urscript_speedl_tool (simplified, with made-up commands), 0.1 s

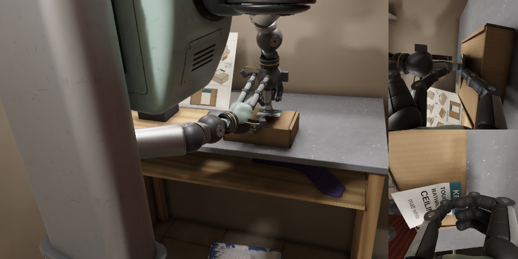R 201 513 1126, 1 100 5, 40 -5 91, 0, tips 0 3 143, 23 11 108, 0 11 108, -23 11 108. L 159 479 1043, 68 15 72, -7 99 -14, 27, tips 0 26 146, 23 -103 129, 0 -19 147, -23 -102 130. Base. Camera 594, -4 45 89, 100 9 0

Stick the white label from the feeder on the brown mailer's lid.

right: speedl(in_tool([0.000, 0.000, 0.000, 0.00, 0.00, 0.00]), a=5)
right: rq_move(255)
right: set_thumb([0.000, -0.015, 0.004])
right: set_index([0.000, 0.000, 0.000])
right: set_middle([0.000, 0.000, 0.000])
right: set_ring([0.000, 0.000, 0.000])
left: speedl(in_tool([0.005, 0.003, -0.020, 0.00, 0.00, 0.00]), a=5)
left: rq_move(228)
left: set_thumb([0.000, 0.000, 0.000])
left: set_index([0.000, 0.000, 0.000])
left: set_middle([0.000, 0.000, 0.000])
left: set_ring([0.000, 0.000, 0.000])
set_base([0.000, 0.000, 0.00])
